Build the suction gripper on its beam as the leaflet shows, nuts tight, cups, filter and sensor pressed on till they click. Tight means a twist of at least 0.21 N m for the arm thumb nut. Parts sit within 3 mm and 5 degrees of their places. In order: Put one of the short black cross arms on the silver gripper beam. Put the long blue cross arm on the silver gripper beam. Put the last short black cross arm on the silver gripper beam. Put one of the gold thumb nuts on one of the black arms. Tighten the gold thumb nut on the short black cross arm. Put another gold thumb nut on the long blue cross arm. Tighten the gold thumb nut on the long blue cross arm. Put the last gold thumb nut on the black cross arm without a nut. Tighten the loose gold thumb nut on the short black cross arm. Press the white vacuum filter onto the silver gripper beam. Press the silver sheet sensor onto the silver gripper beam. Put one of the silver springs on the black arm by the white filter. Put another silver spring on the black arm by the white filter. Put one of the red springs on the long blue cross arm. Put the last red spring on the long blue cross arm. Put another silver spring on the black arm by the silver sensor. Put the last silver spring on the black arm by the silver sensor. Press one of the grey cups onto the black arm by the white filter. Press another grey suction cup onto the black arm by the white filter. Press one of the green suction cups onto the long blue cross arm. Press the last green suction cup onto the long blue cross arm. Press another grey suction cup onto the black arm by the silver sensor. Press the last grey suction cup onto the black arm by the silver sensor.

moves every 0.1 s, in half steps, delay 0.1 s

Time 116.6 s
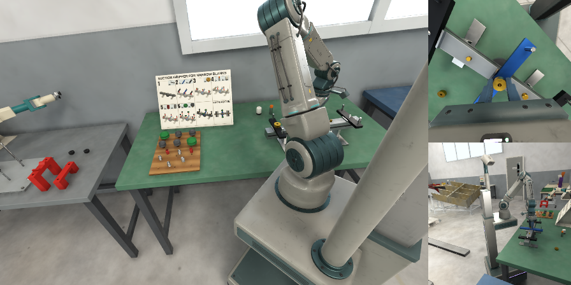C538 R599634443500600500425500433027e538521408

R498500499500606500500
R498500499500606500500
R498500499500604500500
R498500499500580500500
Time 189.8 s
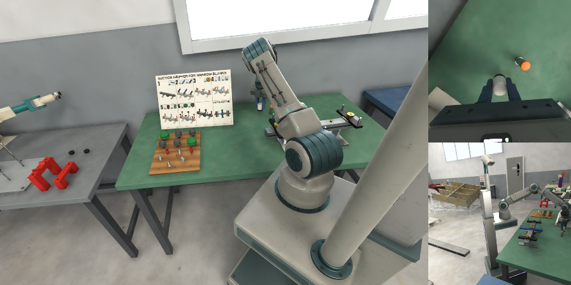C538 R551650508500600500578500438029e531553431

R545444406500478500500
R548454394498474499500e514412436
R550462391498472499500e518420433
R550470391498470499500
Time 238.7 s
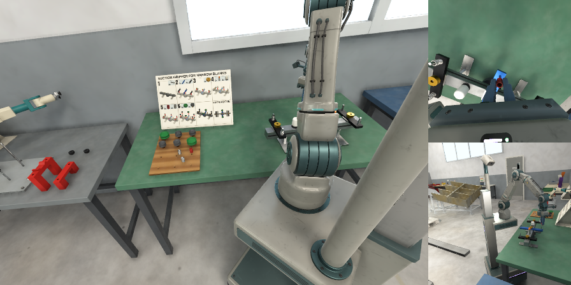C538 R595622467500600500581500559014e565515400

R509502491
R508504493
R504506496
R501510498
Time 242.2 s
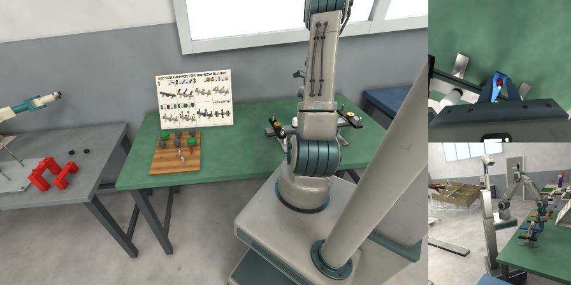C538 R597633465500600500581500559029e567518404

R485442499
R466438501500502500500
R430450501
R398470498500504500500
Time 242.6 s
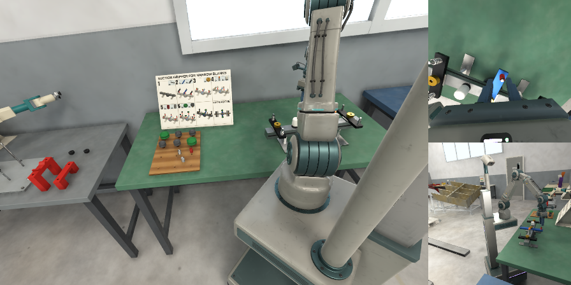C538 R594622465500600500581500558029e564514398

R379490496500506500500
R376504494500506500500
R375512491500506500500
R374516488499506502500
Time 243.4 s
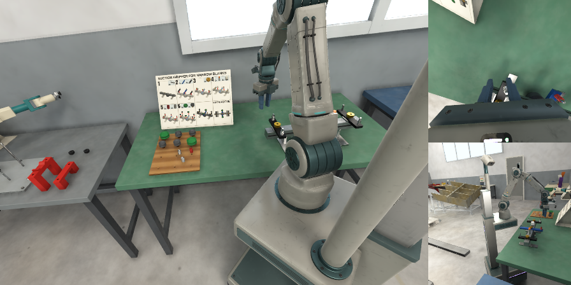C538 R542623461500600500586500551029e546510391

R377520472499508502500
R379522469500508500500
R379520464500506500500
R380520462499506502500
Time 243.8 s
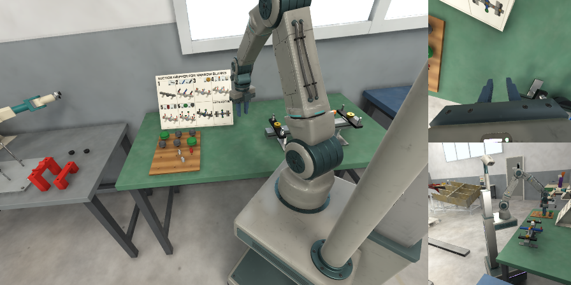C538 R516627455501600500589500546029e535512391

R383520462499508502500
R382520459500508500500
R383520453500506500500
R384520451502506501500
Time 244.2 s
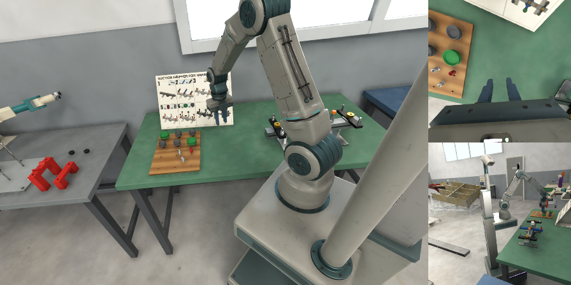C538 R490632447501600500591500541029e523515390

R387524448501506503500
R392526448499504502500
R409532454500504500500
R429538462
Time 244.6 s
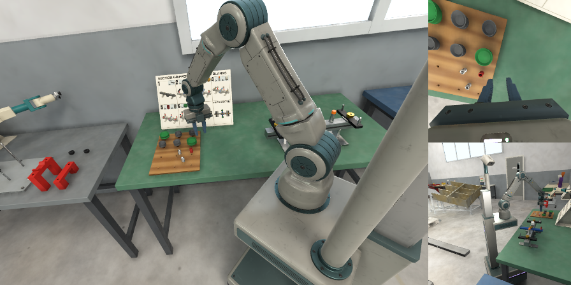C538 R469636437500600500593500538029e510520387

R454538475
R477534488499502502500
R493520496
hold
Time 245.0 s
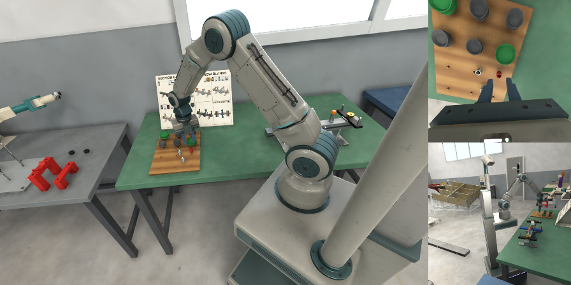C538 R455645430501600500593499536029e502525387

hold
hold
hold
R500512500
R500524500
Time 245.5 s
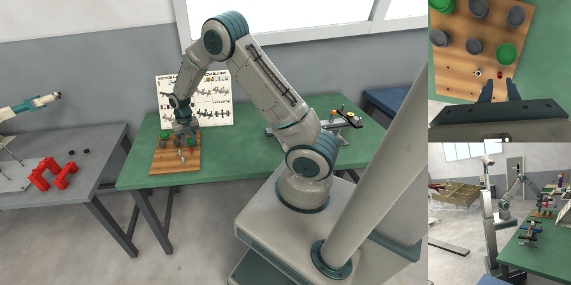C538 R455646430500600500593500536029e502526387

R500534500
R502538501
R500536500
R500528500
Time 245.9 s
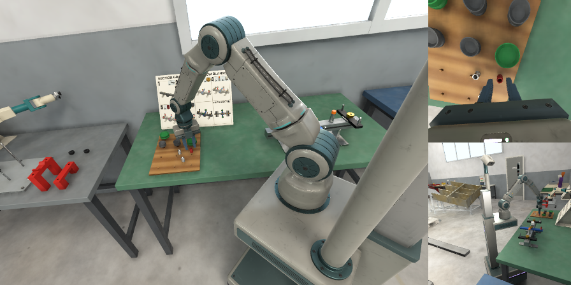C538 R455652430500600500593500536029e499529389

R500514500
hold
hold
hold
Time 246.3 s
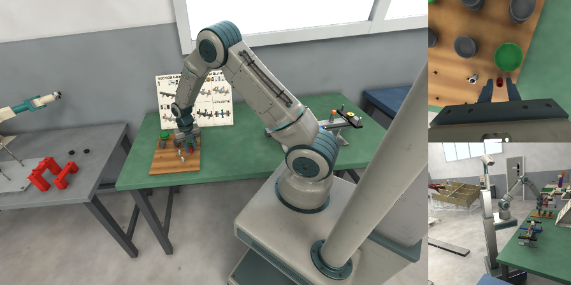C538 R455656430500600500593500536029e498531391

R500500500500500500471
hold
hold
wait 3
R500480500
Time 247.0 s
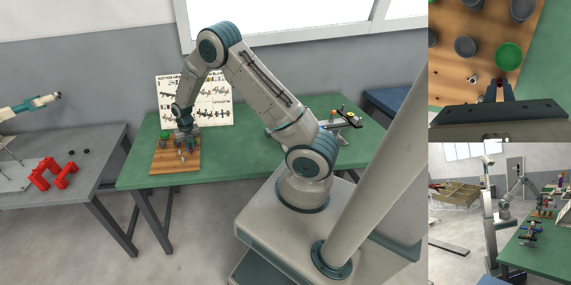C538 R455656430500600500593500536013e498531391

R504456502
R520430510
R539416520
R568418534
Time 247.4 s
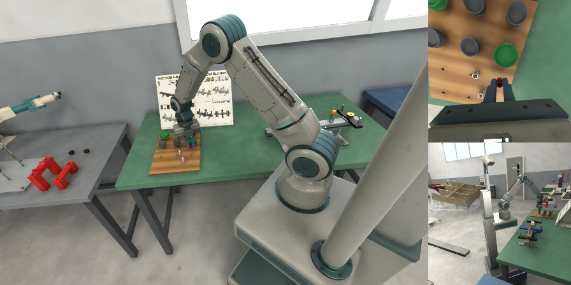C538 R456647431500600500593500536013e502526388

R592432544
R606446547
R614456544
R619464539
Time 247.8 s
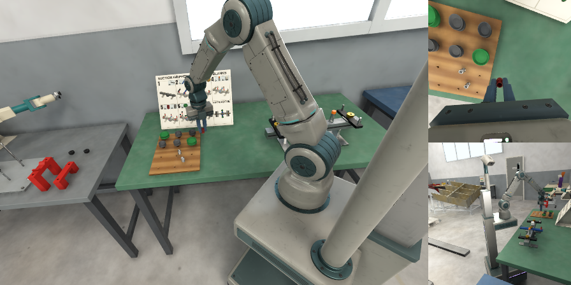C538 R471634438500600500593500536013e516516387

R621470536
R624476529
R627480523
R629482515
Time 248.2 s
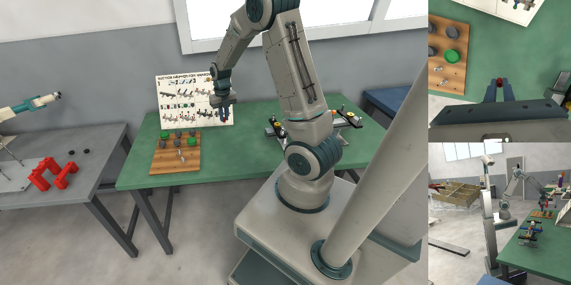C538 R500625447500600500593500536013e530510386

R630484509
R630486500
R629486493
R628486486
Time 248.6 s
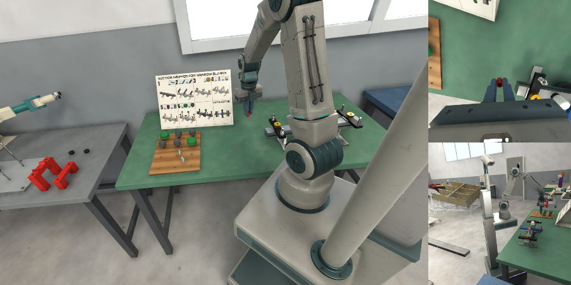C538 R525622449499600500593501536013e542507382

R627488479
R624488470
R623486463
R623486456
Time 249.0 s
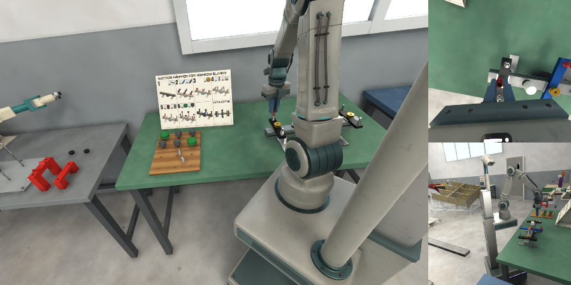C538 R553620445499600500593501536013e551504377

R621488451
R617492445
R612496442
R597504444
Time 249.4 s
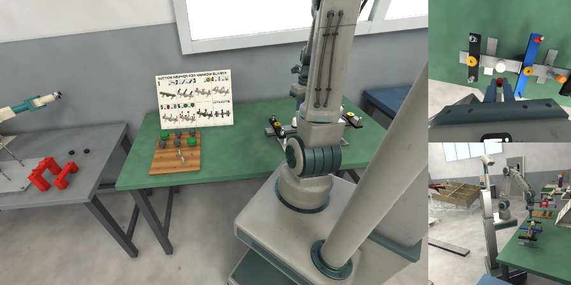C538 R579617435499600500593501536013e557502370

R580514453
R552526468
R529528483
R510518494
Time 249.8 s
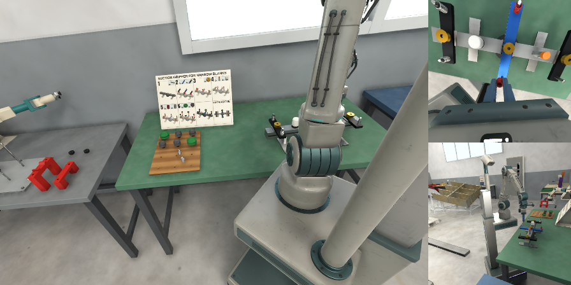C538 R599620423499600500593501536013e561502370

hold
hold
hold
R500500500
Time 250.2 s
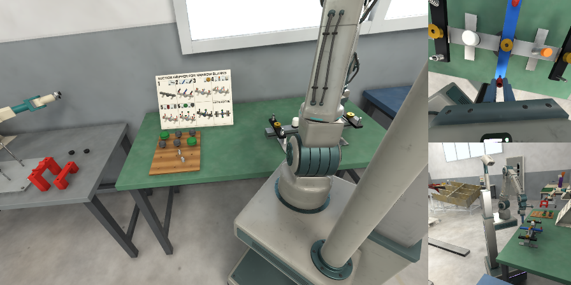C538 R600622423500600500593500536013e562503372

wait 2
R501500498
R503502495
R504502491
R505504489
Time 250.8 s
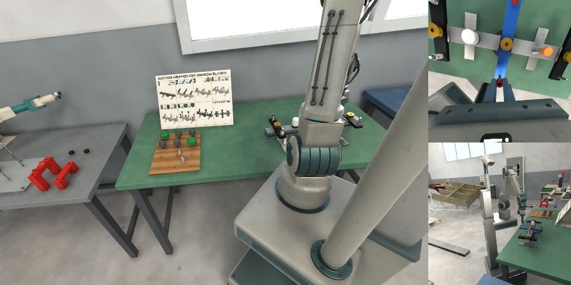C538 R601622422500600500593500536013e562503371

R504506491
R502508496
R501510498
R500510500
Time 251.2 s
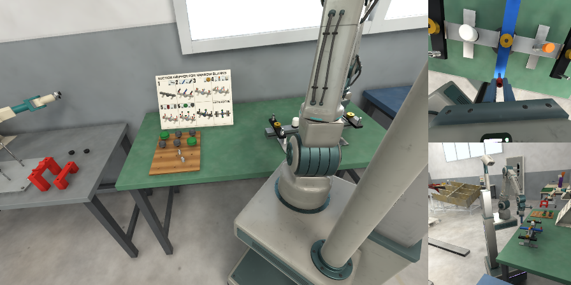C538 R601623420500600500593500536013e562503371

R500510500
R500512500
R500512500
R500512500
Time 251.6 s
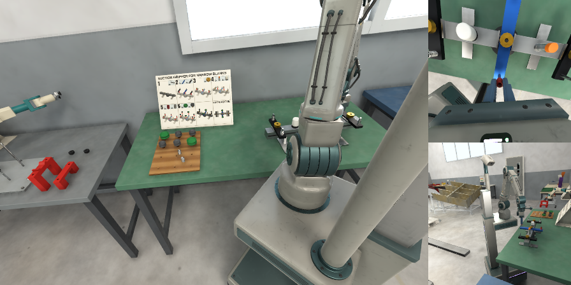C538 R601626420500600500594500535013e563503374

R498512499
R500512500
R500510500
R500510500
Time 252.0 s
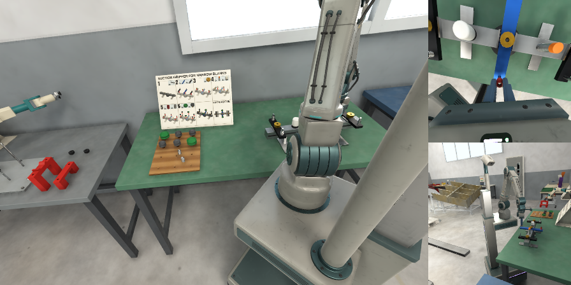C538 R601628420500600500593500536013e563504376

R500510500
R500512500
R500512500
R500512500
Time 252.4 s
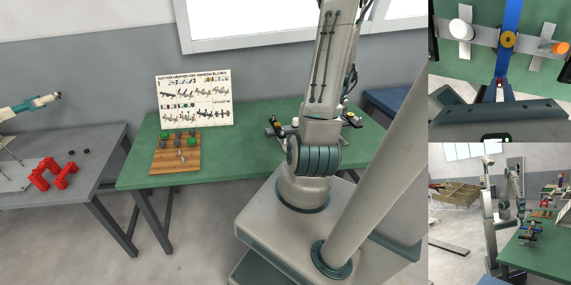C538 R601631420500600500593500536013e564505378

R500510500
R500510500
R500512500
R500500500
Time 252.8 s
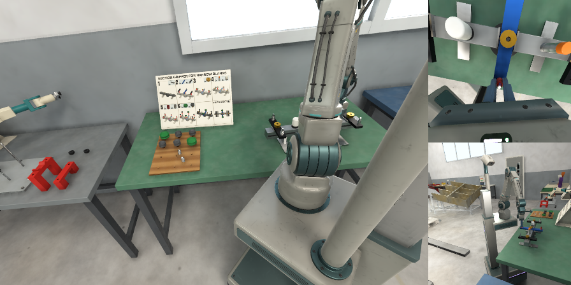C538 R601633420500600500594500535013e564505380

hold
hold
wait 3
R500500500500500500516
hold
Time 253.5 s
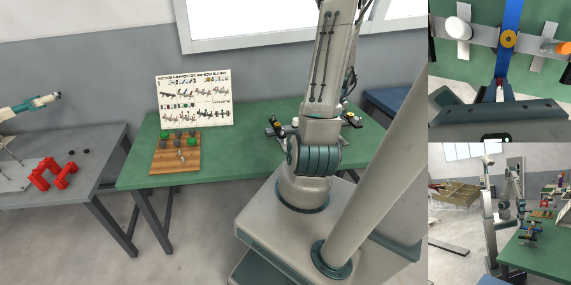C538 R601633420500600500593500536013e564505380

hold
hold
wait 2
R500482500
R497462501
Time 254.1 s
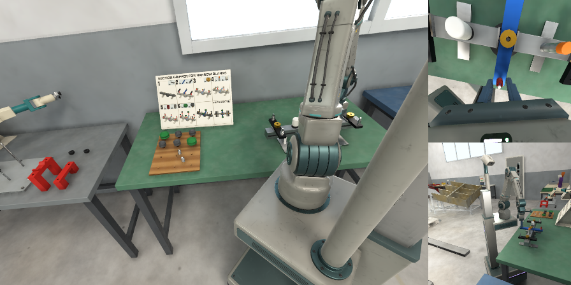C538 R601633420500600500593500535029e564505380

R488444505
R475438514
R445450533
R416468547
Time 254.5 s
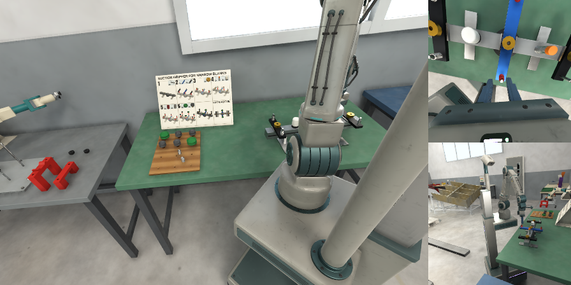C538 R599622422500600500594500535029e561502371

R397484554
R391498553
R388508549
R387512547
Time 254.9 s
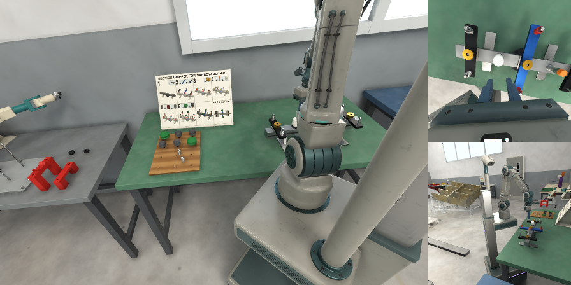C538 R581618431500600500593500536029e557502369

R386514541
R384518536
R382520530502498501500
R380518525
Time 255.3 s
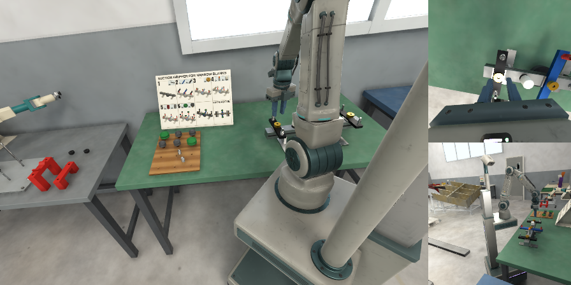C538 R554621441500600499594500535029e550504376

R380518521
R380518516
R379518509
R377518504
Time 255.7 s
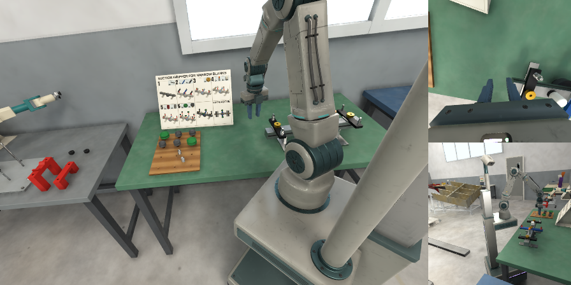C538 R531625446501600500593499536029e541507383

R378518497
R380518494
R381518487
R381518483
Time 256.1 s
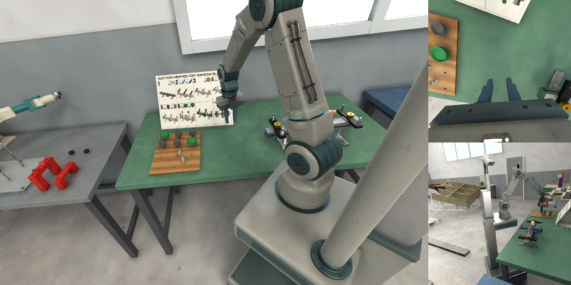C538 R502629446501600500593499536029e529511387

R379518478
R382516472
R385516467
R386518465
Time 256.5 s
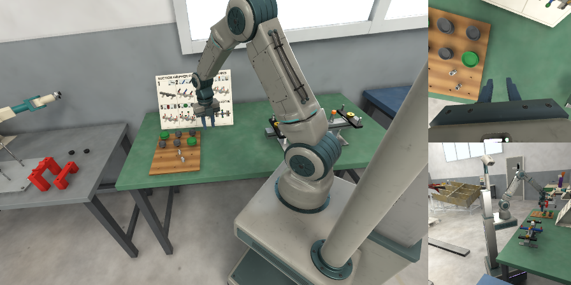C538 R479633442501600500593499536029e516517388

R387522462
R394526458
R410530462
R429534467
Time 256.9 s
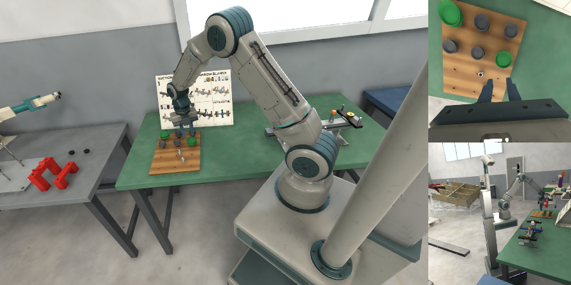C538 R452638433501600500593499536029e502525386

R455536478
R477530488
R493518496
hold
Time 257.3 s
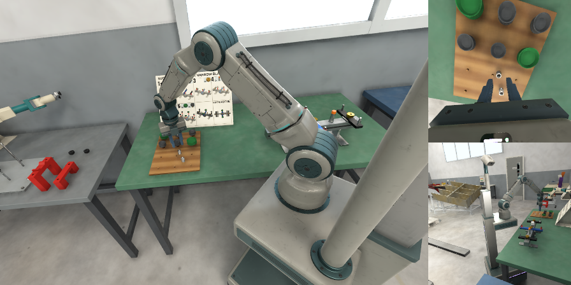C538 R441644428501600500593499536029e495531386

hold
hold
hold
R499510502
R499524502
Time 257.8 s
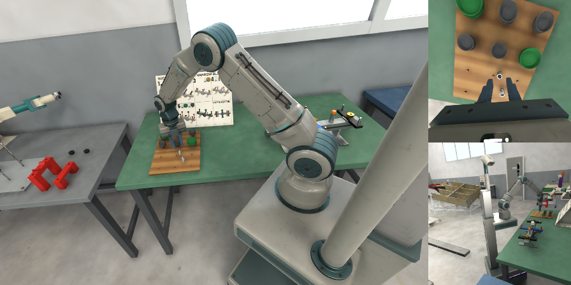C538 R441646428500600500593500536029e494531386

R501536503
R502538501
R500534500
R498526499
